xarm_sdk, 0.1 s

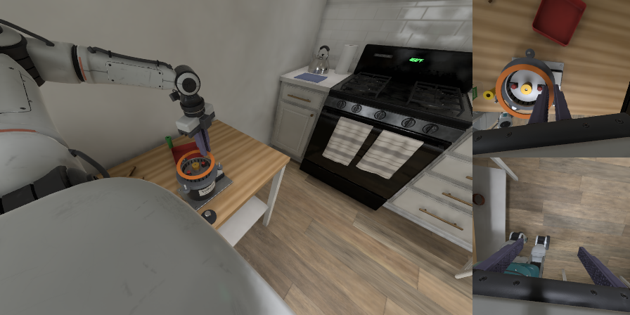R 313 -202 355, 0 0 -100, 0 -100 0, 128. L 376 470 181, 11 4 -99, 96 27 11, 12. Base. Head 45 42. Camera 130 59 563, 53 52 -67, 71 -71 0
right.set_servo_cartesian([312.6, -202.4, 354.9, 180.0, 0.0, 0.0])
right.set_gripper_position(850)
left.set_servo_cartesian([376.4, 470.4, 181.2, 173.5, -0.4, 105.7])
left.set_gripper_position(82)
base.move(0.0, 0.0, 0.0)
head.move(44.9, 41.9)

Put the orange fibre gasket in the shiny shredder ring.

right.set_servo_cartesian([312.5, -202.5, 354.9, 180.0, 0.0, 0.0])
left.set_servo_cartesian([376.4, 470.5, 173.2, 173.3, -0.3, 105.8])
left.set_gripper_position(1)
